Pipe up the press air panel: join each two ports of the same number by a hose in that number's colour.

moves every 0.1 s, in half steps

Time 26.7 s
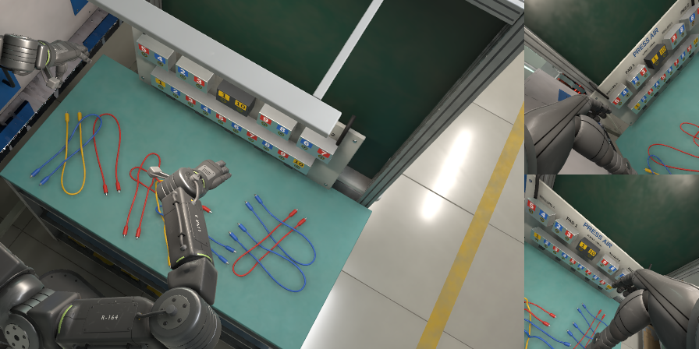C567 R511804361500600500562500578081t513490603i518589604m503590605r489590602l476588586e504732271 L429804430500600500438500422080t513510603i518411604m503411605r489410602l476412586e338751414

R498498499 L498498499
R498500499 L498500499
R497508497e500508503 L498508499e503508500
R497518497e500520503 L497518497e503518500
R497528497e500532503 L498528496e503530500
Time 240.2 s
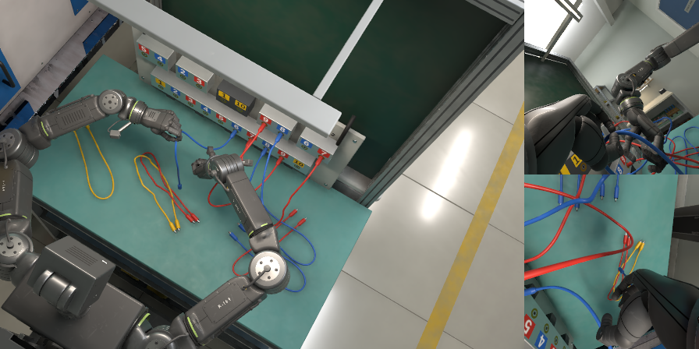C567 R512872406476543587467581451014t514521590i514558592m505537562r491534556l482532550e554826311 L494847407568568472435573521000t515470591i516457592m506462553r491464547l482465542e386855396

R451560412488540573500 L496494489t500492496i501508495
R446572412488540573500 L496494489
R442580414488542573500 L498494490
R439586414489542572500 L498494490
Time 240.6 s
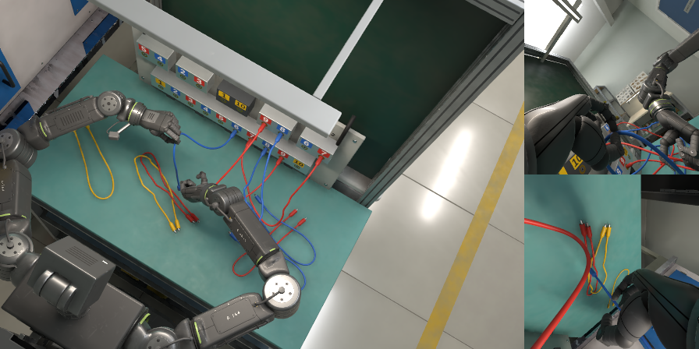C567 R503883392480540590426554460014t514521590i514558592m505537562r491534556l482532550e562836299 L493847406568568472435573521000t516471591i519457592m506462553r491464547l482465542e385855396

R439586417488540571500 L498494490
R447574426491534560500 L498494490
R458556441491526548500 L496494492
R474534462495516530500 L498496493
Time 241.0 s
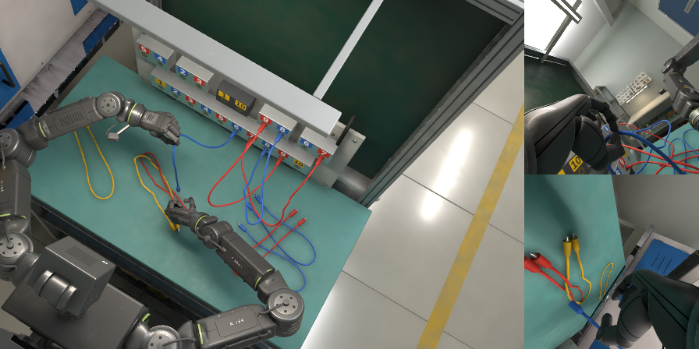C567 R494896379486539591405521476014t514521590i514558592m505537562r491534556l482532550e564846291 L493846405568568472435573521000t516471591i519457592m506462553r491464547l482465542e384854396

R484516481
hold
hold
hold
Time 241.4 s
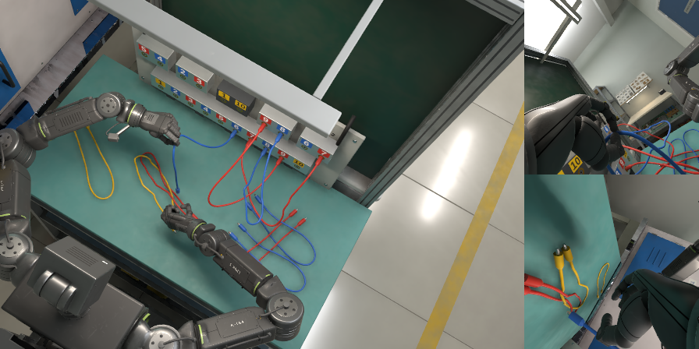C567 R493898377486539591403514479014t514521590i514558592m505537562r491534556l482532550e565849290 L493846404568568472435573521000t516471591i519457592m506462553r491464547l482465542e384854396

hold
hold
L497498497
R496498499
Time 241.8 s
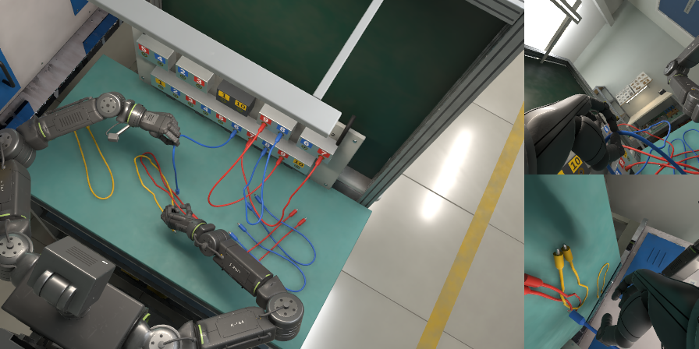C567 R493898377486539591403514479014t514521590i514558592m505537562r491534556l482532550e565849290 L493846404568568472435573521000t516471591i519457592m506462553r491464547l482465542e384854396

hold
L497498497
hold
hold
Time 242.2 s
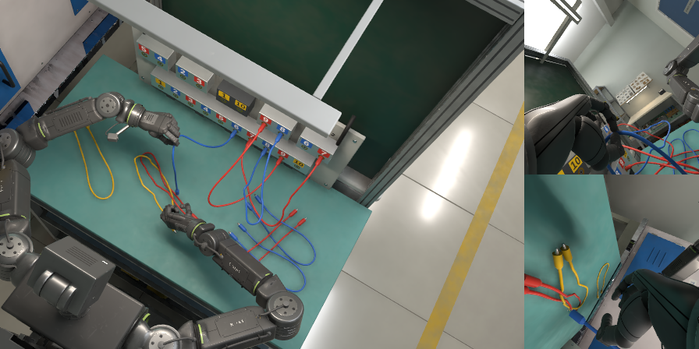C567 R492898377486539591403514479014t514521590i514558592m505537562r491534556l482532550e564849290 L493846404568568472435573521000t516471591i519457592m506462553r491464547l482465542e384854396

hold
R499510520503500497500
R500522544502502494500
R500530562502500494500
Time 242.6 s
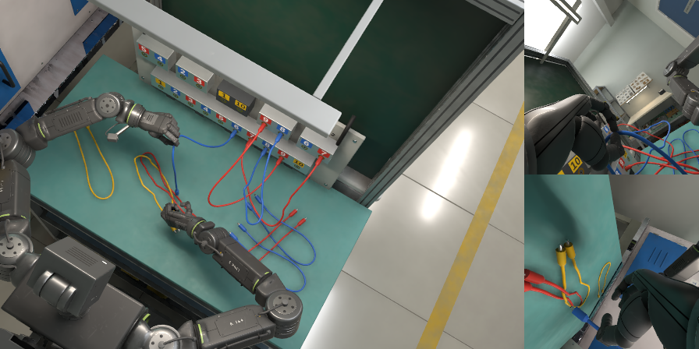C567 R492900380487538591403516479014t514521590i514558592m505537562r491534556l482532550e564850293 L493846404568568472435573521000t516471591i519457592m506462553r491464547l482465542e384854396

R497528568502500494500
R495518561
R492508550
R493502530
